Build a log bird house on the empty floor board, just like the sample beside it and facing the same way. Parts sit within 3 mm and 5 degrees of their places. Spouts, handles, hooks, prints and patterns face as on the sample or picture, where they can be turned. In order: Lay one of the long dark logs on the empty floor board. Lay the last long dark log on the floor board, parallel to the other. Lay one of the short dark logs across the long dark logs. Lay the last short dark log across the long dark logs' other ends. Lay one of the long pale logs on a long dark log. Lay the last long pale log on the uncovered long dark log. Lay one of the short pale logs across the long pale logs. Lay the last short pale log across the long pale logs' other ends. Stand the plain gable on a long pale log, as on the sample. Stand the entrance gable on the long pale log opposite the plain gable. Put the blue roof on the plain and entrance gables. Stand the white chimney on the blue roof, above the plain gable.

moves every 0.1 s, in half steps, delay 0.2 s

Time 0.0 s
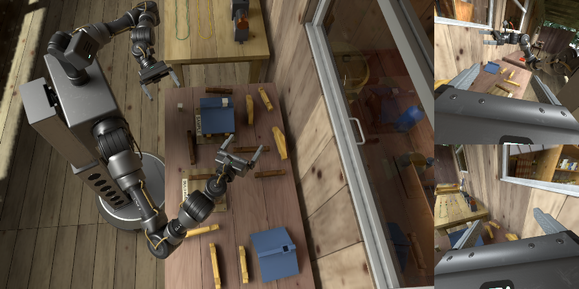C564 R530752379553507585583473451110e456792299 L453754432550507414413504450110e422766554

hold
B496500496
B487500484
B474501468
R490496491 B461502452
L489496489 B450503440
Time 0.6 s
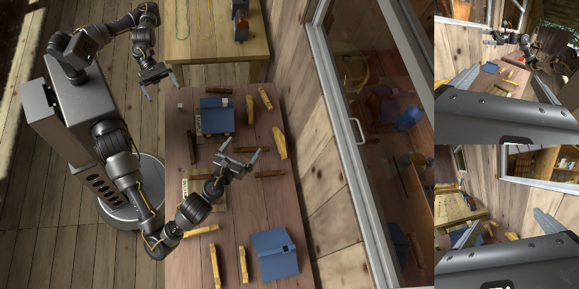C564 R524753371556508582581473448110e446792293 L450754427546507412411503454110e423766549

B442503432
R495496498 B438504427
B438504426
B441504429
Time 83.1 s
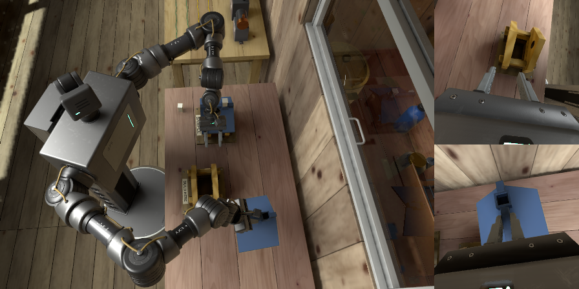C564 R534794323558581509516499401016e453721274 L502807405504581441400499493047e494739508

R416476583500504500500e509450548 L519504533502500499500
R413484582500504500500e514452559 L508502516
R414494583500504500500e518456572
R416506583501506502500e523462583
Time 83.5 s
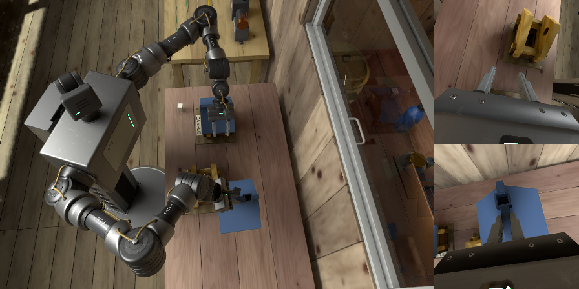C564 R518788340559581507513499401016e454711283 L508808415503582443400499493047e490740514

R415516581501506502500e526468597
R418532578e526474614
R425546573500504500500e520472629 L499498498
R440560557e521494620
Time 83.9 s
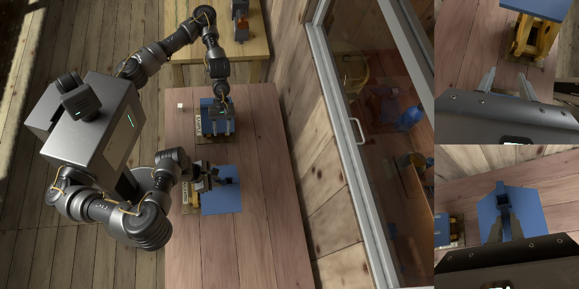C564 R501790356559581505509500400016e459704302 L508809416503582443400499493047e490740514

R457566540e525520595
R477558519501502502500
R491538505
R497518499
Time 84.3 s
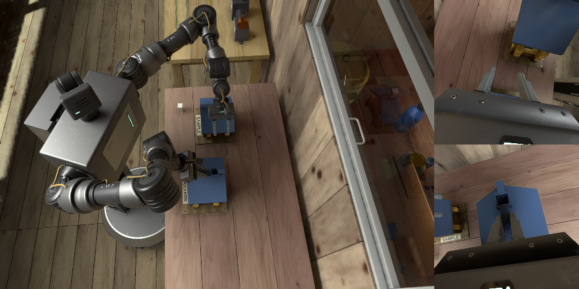C564 R490802367559581504507500400016e464706322 L508808416503582443400499493047e490740514

hold
hold
hold
hold
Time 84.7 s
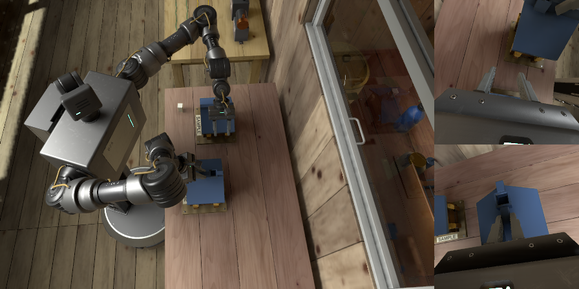C564 R489806367558581504507500400016e465708323 L508808415503582443400499493047e490740514

R499506496499498498500 L500500500
R498512494
R496520495
R497522499
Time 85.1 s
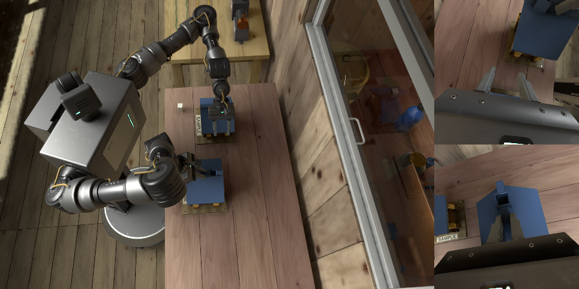C564 R489807367559581504507500400016e466710323 L508808415503582443400499493047e490740514

R498522501
R500516500
R500508500
R500504500
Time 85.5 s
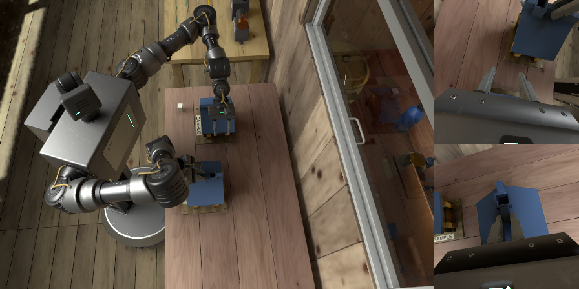C564 R489812367559581504507500400016e468714324 L508808415503582443400499493047e490740514

hold
hold
hold
R499500498500500500530
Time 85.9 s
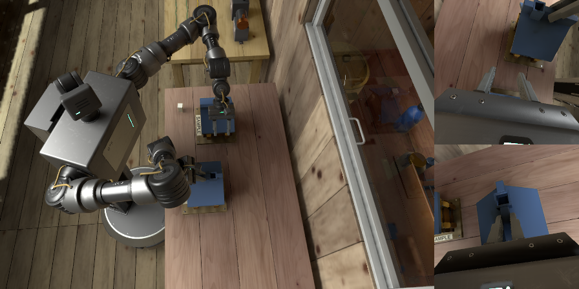C564 R489812367559581504507500400016e468714324 L508808415503582443400499493047e490740514

hold
hold
hold
hold
hold
